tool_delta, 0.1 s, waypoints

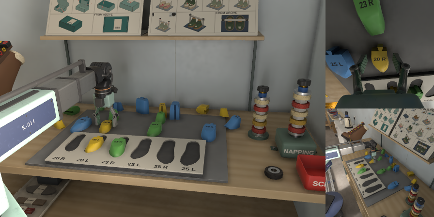R -252 502 1117, 0 100 0, 96 0 -28, 67. Base. Camera 532, -1 37 93, 100 2 0

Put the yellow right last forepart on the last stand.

R500500500500500500466 B500500499
